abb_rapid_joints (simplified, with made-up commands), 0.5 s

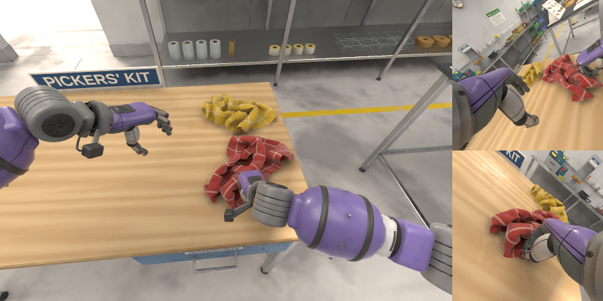R joints 41 38 -67 116 1 -74 69, 389 -85 817, 2 0 -100, 100 6 2, 0, tips 17 42 125, 22 55 126, 5 49 124, -12 47 122. L joints 65 58 -59 113 65 -45 5, 480 138 984, 12 -12 -98, -69 70 -17, 60, tips 15 -9 124, 21 -84 126, 4 -84 125, -13 -84 121. Torso joints 498. Base. Head -5 52. Camera 122 -6 1384, 61 -5 -79, -9 -100 0
T_ROB_R: MoveAbsJ [40.8,38.3,-67.2,116.1,1.2,-73.7,69.1], v10, fine, tool0;
T_ROB_R: g_MoveTo 0.0;
T_ROB_R: Set_thumb [16.8,42.0,124.6];
T_ROB_R: Set_index [22.0,55.1,126.3];
T_ROB_R: Set_middle [5.2,48.9,123.8];
T_ROB_R: Set_ring [-12.3,46.8,121.9];
T_ROB_L: MoveAbsJ [64.6,58.3,-59.2,113.4,64.8,-45.4,5.2], v10, fine, tool0;
T_ROB_L: g_MoveTo 60.2;
T_ROB_L: Set_thumb [14.9,-9.2,124.0];
T_ROB_L: Set_index [20.7,-84.4,125.6];
T_ROB_L: Set_middle [3.9,-84.5,125.0];
T_ROB_L: Set_ring [-12.9,-84.4,121.3];
Set_torso [497.8];
Set_base [0.0,0.0,0.0];
Set_head [-4.9,52.0];

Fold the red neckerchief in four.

T_ROB_R: MoveAbsJ [41.7,39.8,-65.9,119.5,2.5,-75.1,68.1], v30, fine, tool0;
T_ROB_R: Set_thumb [20.6,81.0,101.5];
T_ROB_R: Set_index [18.7,28.6,113.3];
T_ROB_R: Set_middle [4.9,40.2,118.3];
T_ROB_L: MoveAbsJ [64.6,58.3,-59.2,113.5,64.8,-45.4,5.2], v10, fine, tool0;
T_ROB_L: Set_thumb [14.9,-9.4,124.0];
T_ROB_L: Set_index [21.5,-83.8,125.5];
T_ROB_L: Set_middle [3.9,-84.2,125.0];
T_ROB_L: Set_ring [-12.9,-84.6,121.3];
Set_base [0.1,-0.2,0.0];
Set_head [-5.1,51.9];
